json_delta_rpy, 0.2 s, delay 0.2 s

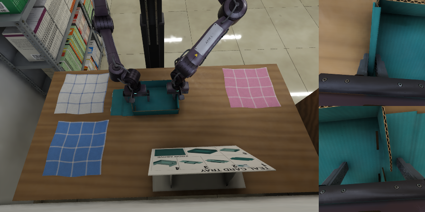R 462 -105 15, 0 0 -100, -2 -100 0, 110. L 465 115 24, 0 -1 -100, -2 -100 1, 14. Base. Camera 964 12 871, -47 0 -88, 5 100 -2

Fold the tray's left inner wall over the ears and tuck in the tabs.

{"left": {"grip": 0.09}}
